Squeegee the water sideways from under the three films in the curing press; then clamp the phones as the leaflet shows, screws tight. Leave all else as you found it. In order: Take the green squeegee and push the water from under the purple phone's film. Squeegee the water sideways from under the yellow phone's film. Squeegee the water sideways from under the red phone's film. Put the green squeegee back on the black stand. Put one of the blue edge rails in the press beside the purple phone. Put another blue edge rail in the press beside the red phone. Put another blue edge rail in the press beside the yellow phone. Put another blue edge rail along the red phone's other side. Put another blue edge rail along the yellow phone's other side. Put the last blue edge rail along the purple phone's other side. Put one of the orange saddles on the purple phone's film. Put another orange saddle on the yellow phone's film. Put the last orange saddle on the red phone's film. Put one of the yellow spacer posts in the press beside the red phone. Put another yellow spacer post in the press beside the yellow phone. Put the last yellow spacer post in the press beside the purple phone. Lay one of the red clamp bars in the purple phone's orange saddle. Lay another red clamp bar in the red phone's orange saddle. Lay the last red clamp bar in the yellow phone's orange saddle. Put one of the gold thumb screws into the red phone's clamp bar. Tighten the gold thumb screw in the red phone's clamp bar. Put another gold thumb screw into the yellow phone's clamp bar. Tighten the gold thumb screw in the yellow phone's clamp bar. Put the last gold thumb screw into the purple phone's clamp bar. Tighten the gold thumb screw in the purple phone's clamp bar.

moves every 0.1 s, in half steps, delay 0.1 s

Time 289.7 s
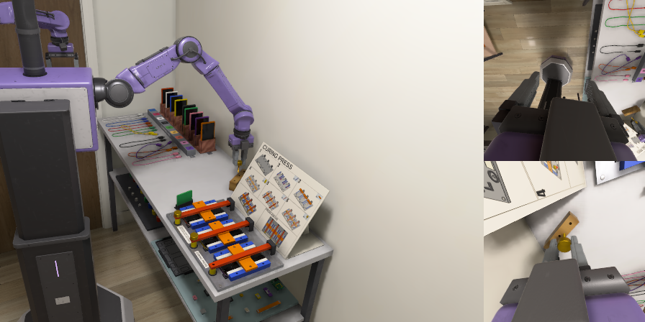C528 R514697612501600500413501451026e459577607 L321633668500600500595500531094e291564591

R447498341498402501500
R445500337498400501500
R445500337498400501500
R449500336498398501500
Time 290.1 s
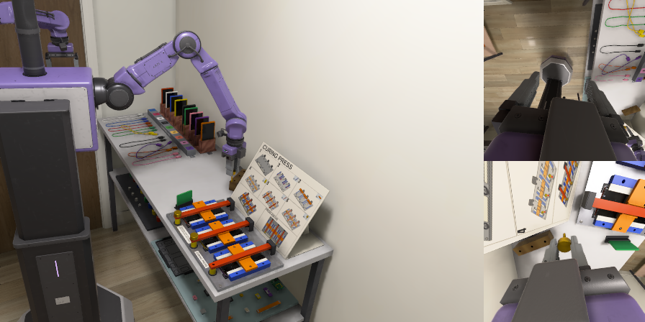C528 R507696591501600500444501417026e460572595 L321633668500600500595500531094e291564591

R451500335498398501500
R456500332498396501500
R461502332498394501500e484496376
R466502330498394501500e484504394
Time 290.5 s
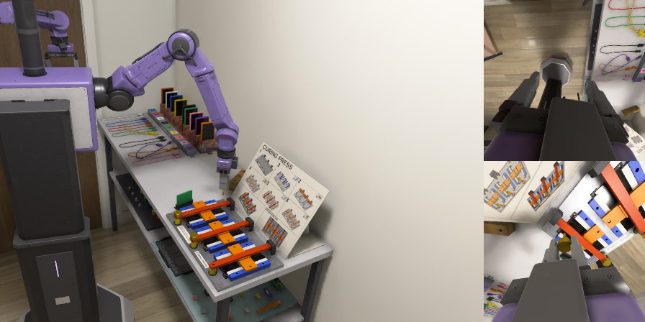C528 R499696562501600501503501400026e458568569 L321633668500600500595500531094e291564591

R472500329498396501500e487512413
R481498329497400499500e492520428
R489496327497402499500e497526439
R497496328497402499500e504536445
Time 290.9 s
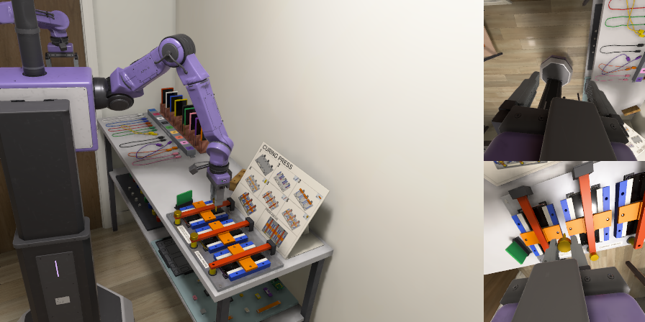C528 R494697536500600501555501416026e456570555 L321633668500600500595500531094e291564591

R505496327497402499500e509546445
R510496328497400499500e510556444
R514498328497398499500e511566441
R516500341497396499500e510570444
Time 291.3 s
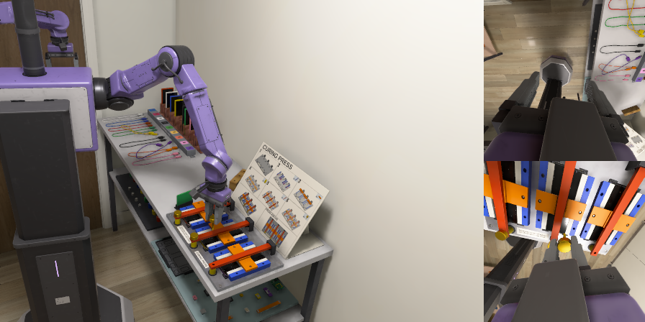C528 R494697509500600501590501456026e458579546 L321633668500600500595500531094e291564591

R515506357499400498500e510576448
R512514387499426498500e511574459
R512522419e511566472
R510518453
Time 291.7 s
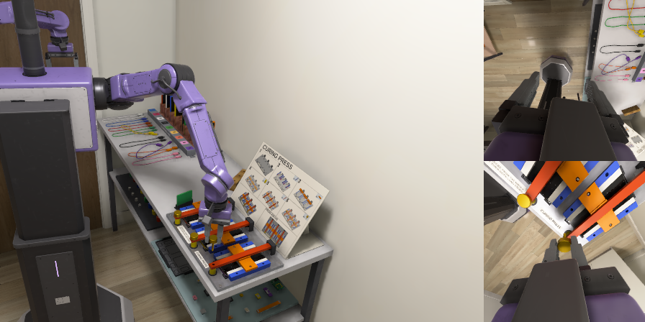C528 R495699487499600501600501503026e459590538 L321633668500600500595500531094e291564591

hold
hold
hold
hold
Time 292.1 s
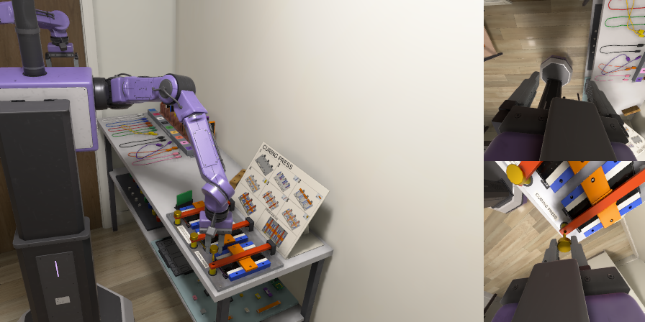C528 R497701483500600500600500507026e460593537 L321633668500600500595500531094e291563591

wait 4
R500498500
hold
hold
R500508500497496499500
R502518499497492499500e506512504
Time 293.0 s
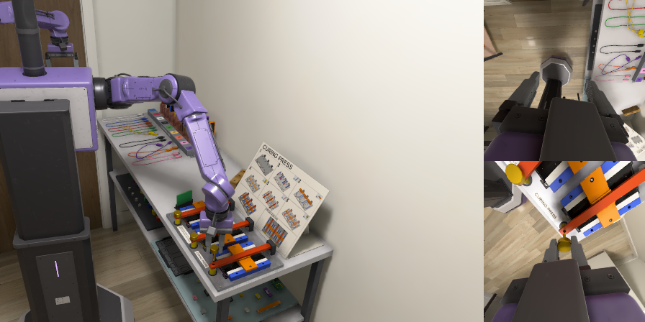C528 R497700483500600500600500507026e460593537 L321633668500600500595500531094e291563591

R501518502e509514505
hold
hold
hold
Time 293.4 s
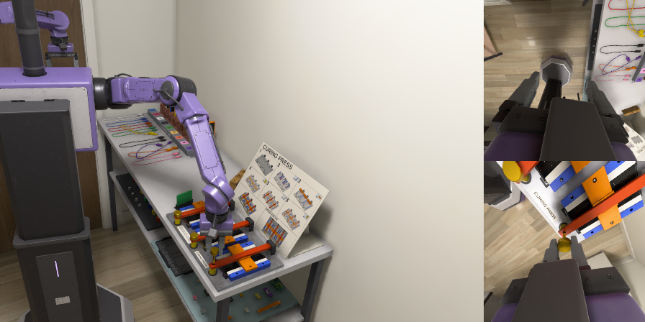C528 R497703483500600499599500511026e461595538 L321633668500600500595500531094e291564591

R499500498
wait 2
R500506500
R500512500
R498518501e508516503
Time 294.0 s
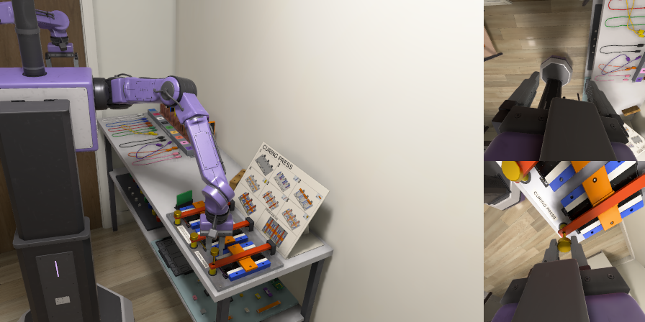C528 R497703483500600499599500511026e461596538 L321633668500600500595500531094e291564591

R497522499e510520506
R498526501e512524505
R500530500e511528504
R500534500e507528501
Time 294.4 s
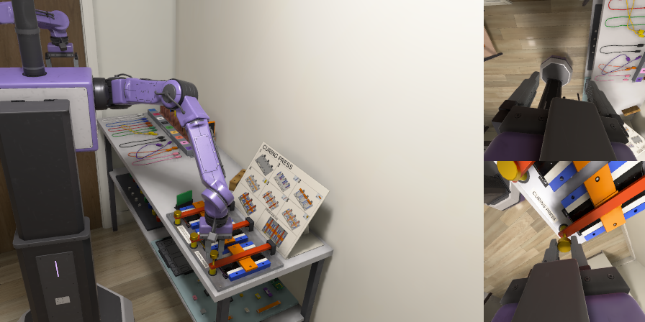C528 R497707483500600499599500511026e462599538 L321633668500600500595500531094e291564591

R499534498e507530501
R498532501e507528501
R500524500e506522504
R500514500e507516505
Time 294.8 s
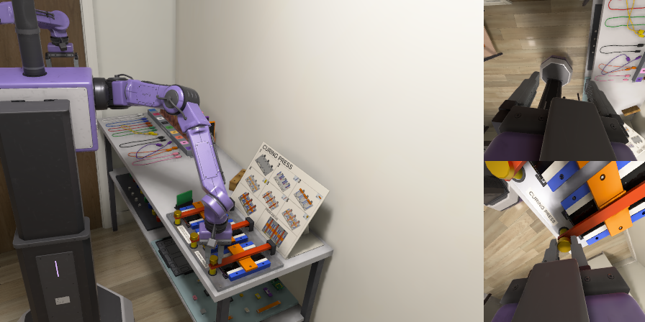C528 R497712483500600499599500511026e463604538 L321633668500600500595500531094e291564591

Re504508503
hold
hold
R500502500500546500500e509508514
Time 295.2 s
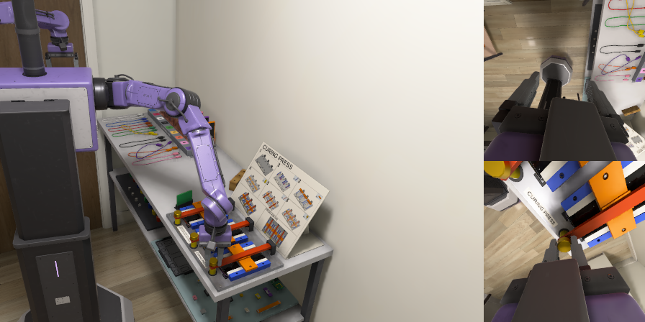C528 R497713483500600499599500511026e464605539 L321633668500600500595500531094e291564591

R500502500500592500500
R500502500500630500500
R500502500500646500500
R500502500500652500500e514518520
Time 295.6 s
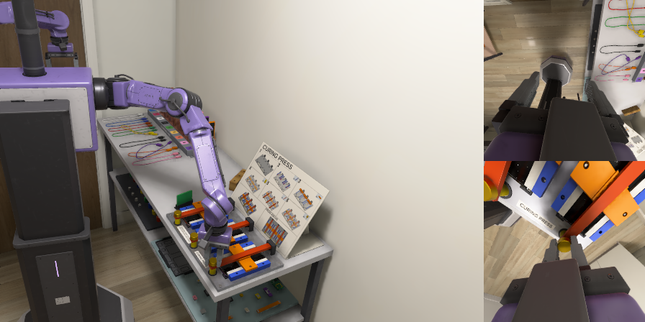C528 R497714483500600499594500466026e465606541 L321633668500600500595500531094e291564591

R500500500500654500500
R500500500500656500500
R500500500500656500500
R500500500500654500500
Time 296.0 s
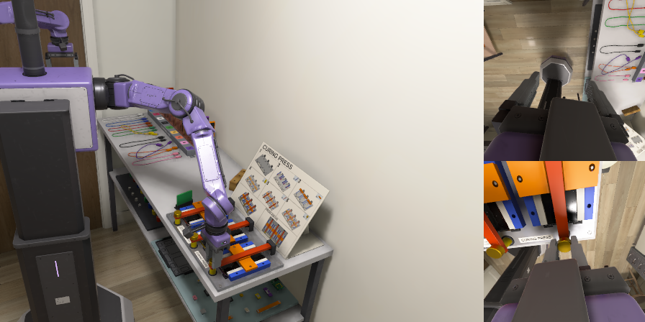C528 R497714483499600500538500407026e467609543 L321633668500600500595500531094e291563591

R500500500500654500500
R500500500500654500500
R500500500500654500500
R500500500500654500500
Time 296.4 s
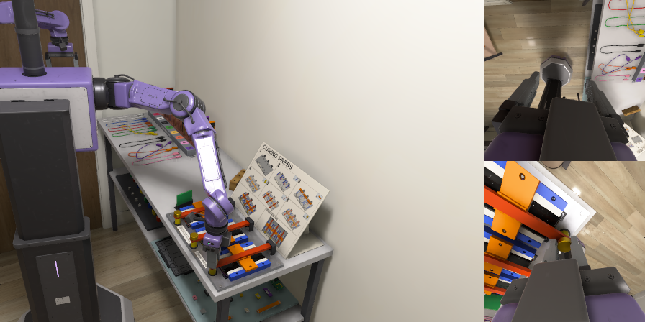C528 R497714483499600500457500410026e468610544 L321633668500600500595500531094e291563591

R501500502500654500500
R501500502500652500500e505508511
R501500502500652500500
R501500502500652500500
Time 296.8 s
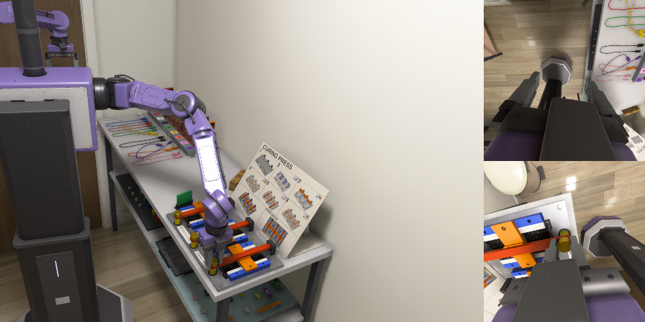C528 R497714483499600501404500471026e468611545 L321633668500600500595500531094e291563591

R500500500500654500500
R500500500500654500500
R500500500500654500500
R500500500500654500500e503504512
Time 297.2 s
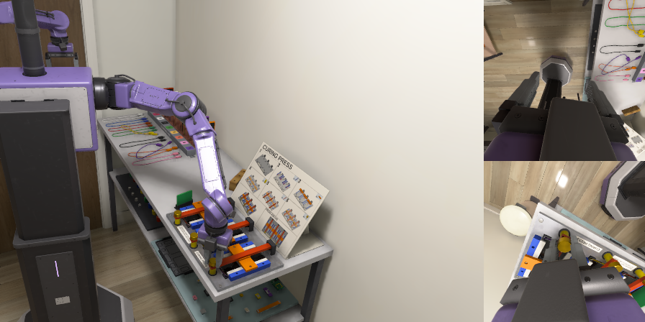C528 R497714483500600501409500542026e469611546 L321633668500600500595500531094e291563591

R500500500500654500500
R500500500500654500500
R501500502500654500500
R500500500500654500500
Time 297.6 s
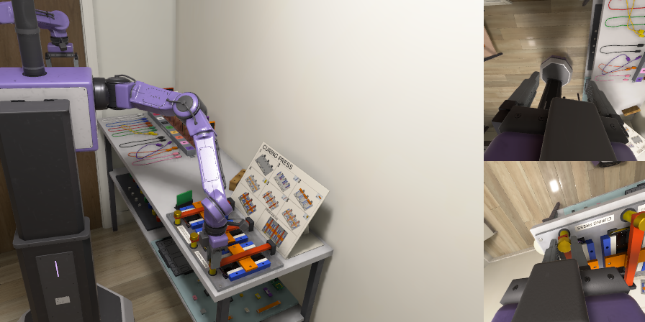C528 R497714483500600500480500598026e469612547 L321633668500600500595500531094e291563591

R500500500500646500500
R500500500500608500500
hold
hold
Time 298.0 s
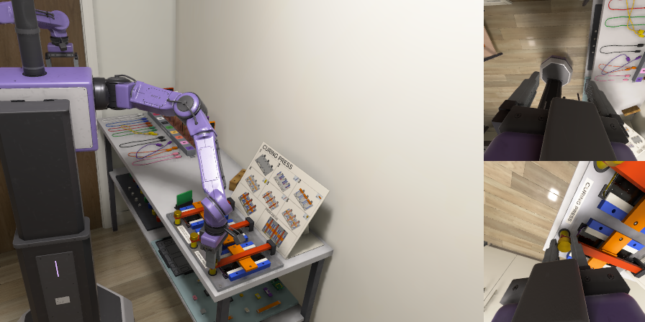C528 R497714483501600500550500587026e469612547 L321633668500600500595500531094e291563591

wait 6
R498500501
hold
hold
hold
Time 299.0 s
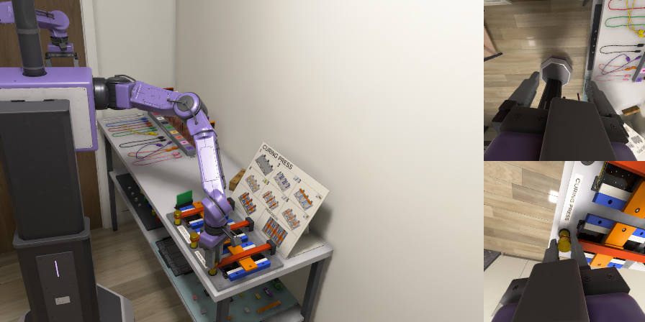C528 R497714483501600500555500583026e470612548 L321633668500600500595500531094e291563591

R498502501500502500512
hold
hold
R500500500500500500500
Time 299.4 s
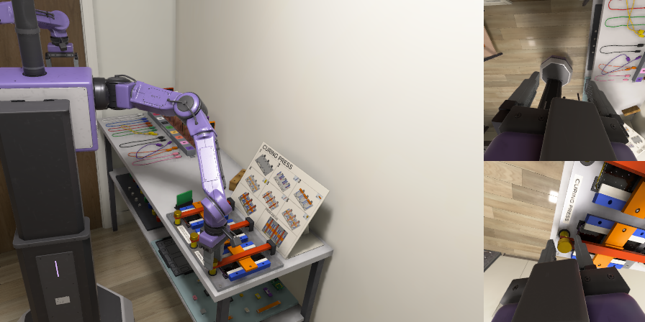C528 R496714483501600500556500583038e470612548 L321633668500600500595500531094e291563591

R500500500500474500500e501502502
R500498500500432500500
R500498500500390500500
R500498500500364500500e500500500
R500500500500354500500
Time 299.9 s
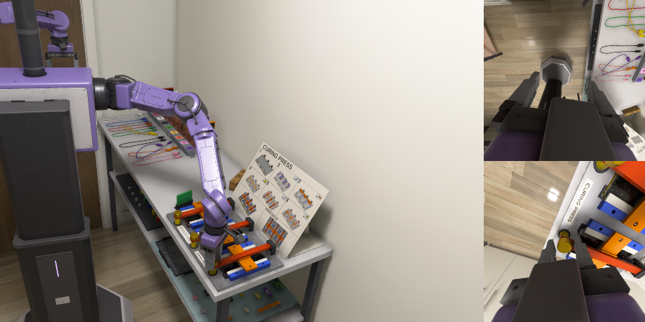C528 R497714483500600500523500597038e469612547 L321633668500600500595500531094e291564591

R500500500500350500500
R500500500500350500500
R499500498500350500500
R500500500500350500500
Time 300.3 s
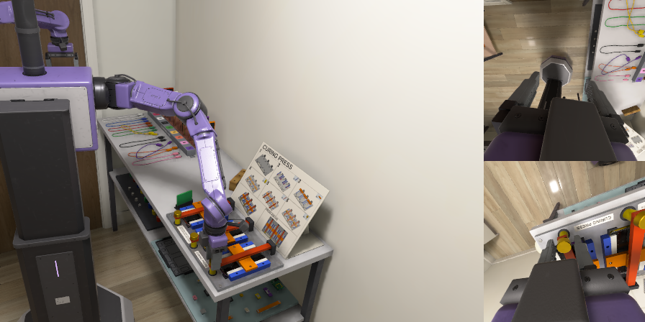C528 R497714483500600500445500584038e469612547 L321633668500600500595500531094e291563591

R497500499500348500500
R498500501500348500500
R500498500500348500500e499498498
R500498500500350500500
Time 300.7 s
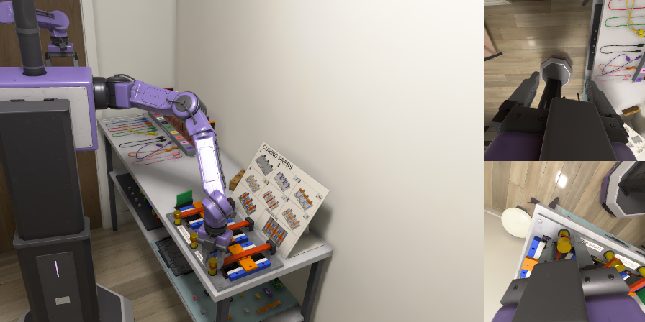C528 R496714483500600501401500517038e469611546 L321633668500600500595500531094e291563591

R500498500500350500500
R500500500500350500500
R499500498500348500500
R499500498500348500500
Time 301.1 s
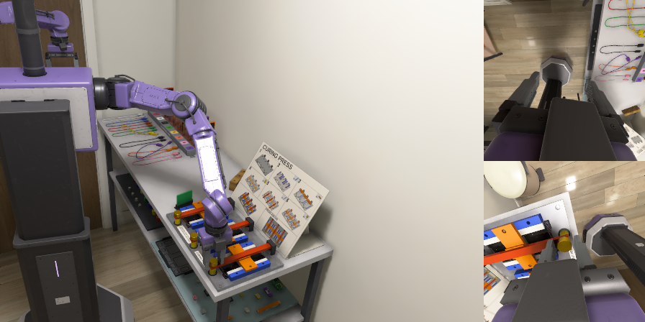C528 R497714483500600500420500440038e468610545 L321633668500600500595500531094e291563591

R499500498500348500500
R500500500500350500500e497494499
R500500500500350500500
R498500501498350501500
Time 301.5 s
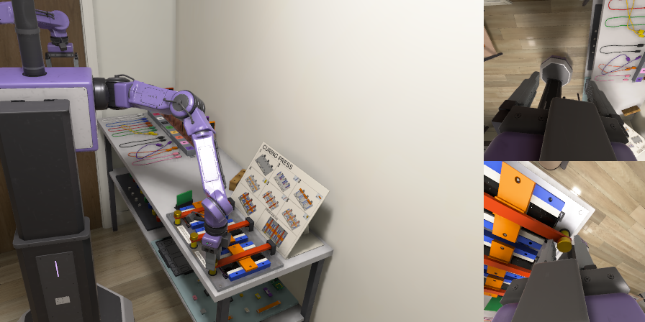C528 R497714483500600500490500401038e467609544 L321633668500600500595500531094e291563591

R500500500498350501500
R500500500500350500500
R499498498500348500500
R500498500500348500500
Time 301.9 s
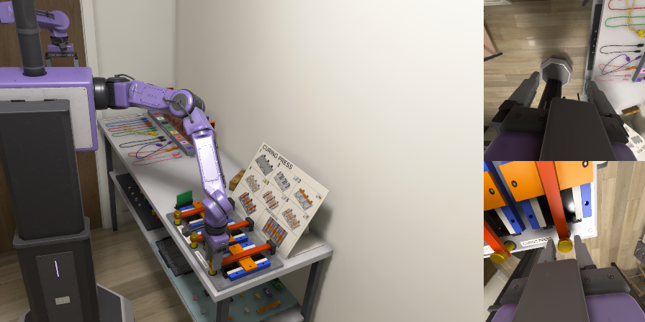C528 R496714483500600499565500424038e466608542 L321633668500600500595500531094e291563591

R500498500500348500500
R500500500500350500500e491492486
R500500500500350500500
R500500500500374500462
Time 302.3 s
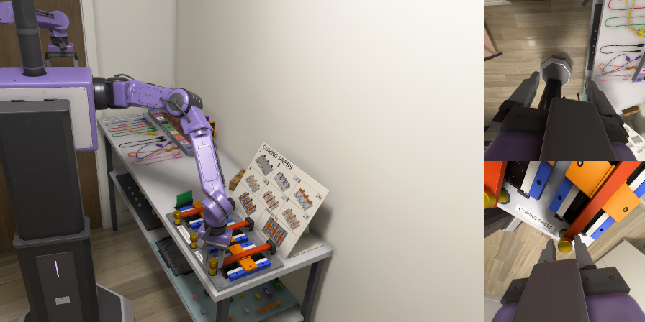C528 R496714483500600500600500496038e465606540 L321633668500600500595500531094e291563591

R500500500499416498500
hold
hold
R500500500500520500500
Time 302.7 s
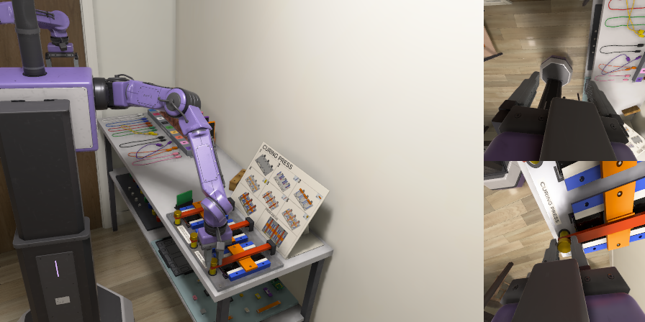C528 R497714483501600499591500541026e464605539 L321633668500600500595500531094e291563591

R500500500500568500500
R500500500500610500500
R500500500500636500500
R497500499500646500500e513514518
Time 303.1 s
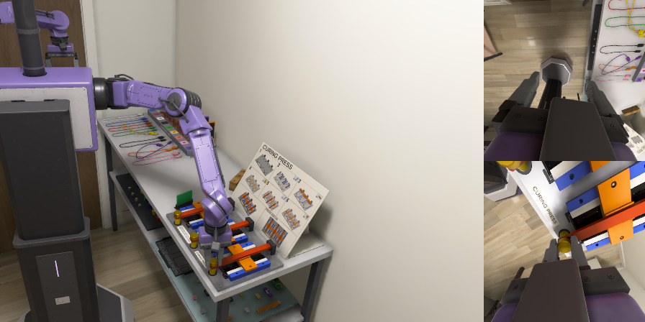C528 R497714483500600499600500506026e465606540 L321633668500600500595500531094e291563591

R497500499500650500500
R497500499500650500500
R497500499500650500500
R497500499500650500500
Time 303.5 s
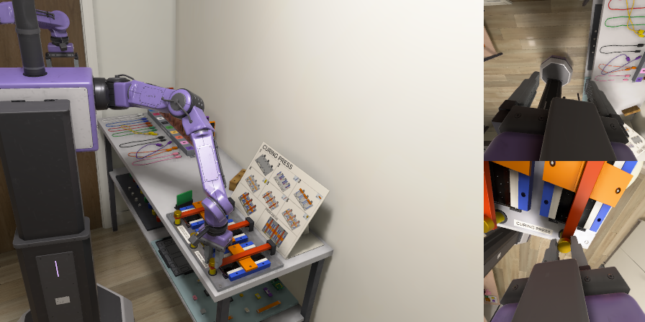C528 R497714483500600499574500432026e467608543 L321633668500600500595500531094e291564591

R497500499500652500500
R498498501500652500500
R496498502500652500500
R496498502500650500500e507510510
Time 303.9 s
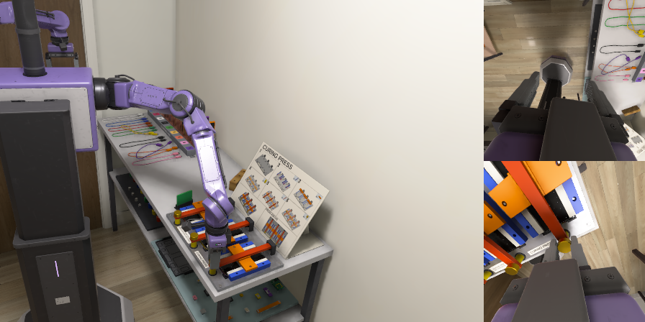C528 R497714483499600500501500400026e467609544 L321633668500600500595500531094e291564591

R496498502500650500500
R496500502500650500500
R496500502500652500500
R496500502500652500500
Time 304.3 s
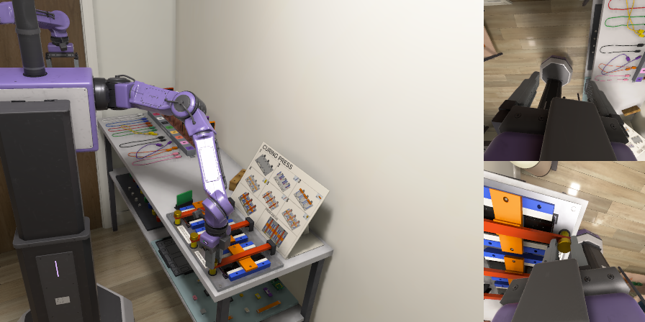C528 R497714483499600500428500431026e468611545 L321633668500600500595500531094e291564591

R496500502500652500500
R496500502500650500500
R499500503500650500500e505508511
R499500503500650500500
